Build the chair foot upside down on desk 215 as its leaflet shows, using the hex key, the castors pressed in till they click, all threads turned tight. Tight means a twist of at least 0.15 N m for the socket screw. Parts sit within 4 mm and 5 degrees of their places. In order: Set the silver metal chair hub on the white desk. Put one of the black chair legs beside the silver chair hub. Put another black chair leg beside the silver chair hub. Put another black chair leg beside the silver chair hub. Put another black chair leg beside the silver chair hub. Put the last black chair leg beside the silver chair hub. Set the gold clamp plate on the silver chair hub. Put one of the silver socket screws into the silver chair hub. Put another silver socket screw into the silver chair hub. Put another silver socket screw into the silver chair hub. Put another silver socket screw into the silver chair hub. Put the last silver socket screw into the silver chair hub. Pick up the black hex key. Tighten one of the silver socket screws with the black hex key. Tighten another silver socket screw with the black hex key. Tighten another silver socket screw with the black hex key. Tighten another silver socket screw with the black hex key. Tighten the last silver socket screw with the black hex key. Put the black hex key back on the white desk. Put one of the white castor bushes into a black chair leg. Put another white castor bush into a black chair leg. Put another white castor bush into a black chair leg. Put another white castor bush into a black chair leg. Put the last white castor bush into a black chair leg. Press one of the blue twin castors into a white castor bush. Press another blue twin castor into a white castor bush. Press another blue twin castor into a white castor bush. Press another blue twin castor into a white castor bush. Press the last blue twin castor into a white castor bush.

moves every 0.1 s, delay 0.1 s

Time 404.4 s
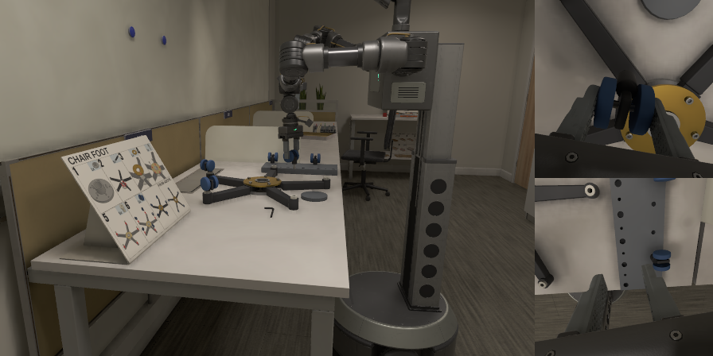C514 R535531719500600500500500600038e569443767 L526577641505600496433500425051e523482590

R502500502 L501500502
hold
R501500501
hold
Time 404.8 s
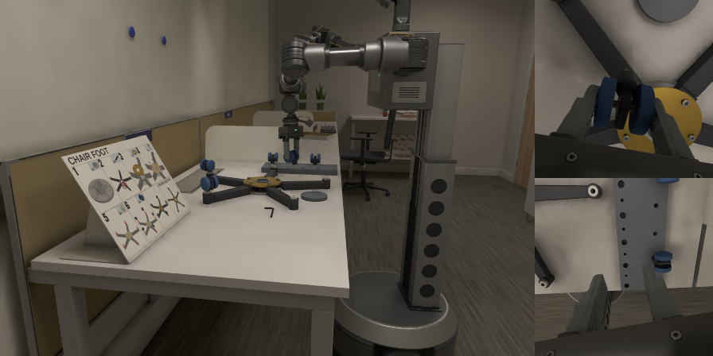C514 R535531718500600500499500600038e567443766 L526577640505600495433500425051e524482589

hold
L501501487501511500500
L502502473502524500500
L502503458502537499500
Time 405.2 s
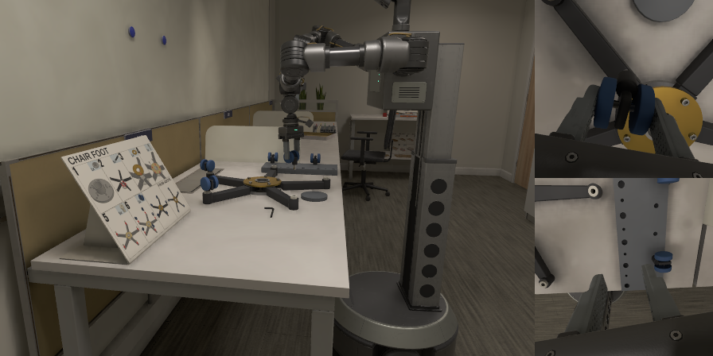C514 R535531718500600500499500600038e567443766 L526577638504600495428500431051e523481588

L503503451503543499500
L503503446503547499500e500488451
L503503446503548499500
L503504447502548499500
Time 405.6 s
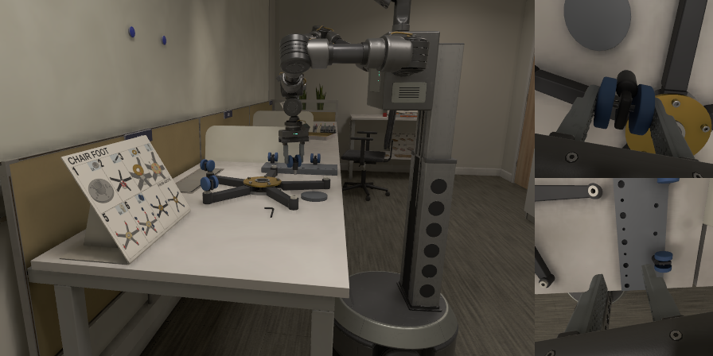C514 R535531718500600500499500600038e567443766 L527579619503600497402503480051e522479572

L503504447502548500500
L503504446502548500500
L503503446502547500500
L503503447502548501500e518503445
